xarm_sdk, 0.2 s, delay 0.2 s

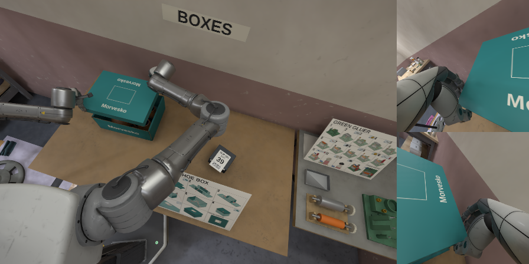R 741 -261 247, 3 -1 -100, 88 47 2, 40, tips 13 17 134, 25 84 136, 7 63 136, -11 71 131. L 612 108 240, 3 1 -100, -87 -48 -3, 41, tips 14 -20 134, 25 -86 136, 6 -69 135, -11 -74 132. Base. Camera 29 -374 1062, 44 -11 -89, -7 -99 9
right.set_servo_cartesian([740.6, -261.4, 246.6, 178.6, 1.5, 118.3])
right.set_gripper_position(328)
right.move_thumb(13.2, 17.4, 133.5)
right.move_index(25.1, 83.8, 135.5)
right.move_middle(6.8, 63.5, 135.5)
right.move_ring(-11.3, 71.3, 131.4)
left.set_servo_cartesian([611.6, 108.1, 240.3, -178.5, -0.3, -61.0])
left.set_gripper_position(336)
left.move_thumb(13.7, -20.3, 133.6)
left.move_index(24.8, -85.9, 135.8)
left.move_middle(6.3, -69.2, 135.3)
left.move_ring(-11.1, -73.5, 131.5)
base.move(0.0, 0.0, 0.0)

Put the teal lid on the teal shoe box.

right.set_servo_cartesian([742.9, -255.7, 206.1, 177.6, 1.6, 118.9])
right.set_gripper_position(202)
right.move_thumb(6.2, 31.4, 131.6)
right.move_index(25.0, 82.6, 135.4)
right.move_middle(6.9, 58.5, 133.6)
left.set_servo_cartesian([615.3, 102.8, 198.6, -177.9, -1.5, -61.5])
left.set_gripper_position(211)
left.move_thumb(6.6, -30.2, 131.6)
left.move_index(25.6, -80.5, 135.4)
left.move_middle(6.5, -64.7, 133.4)
left.move_ring(-11.1, -74.3, 131.5)
